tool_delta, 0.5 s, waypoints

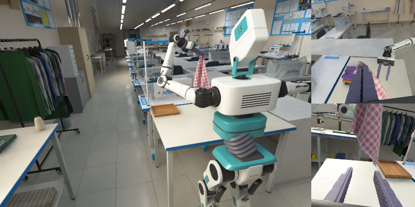R 587 488 1354, -98 21 -4, -4 0 100, 51. L 333 140 1337, 79 44 42, 46 0 -89, 2. Base. Camera 743, -2 37 93, 100 5 0

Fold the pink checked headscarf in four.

R506491497495501501500 L488494505518500491501 B500500500
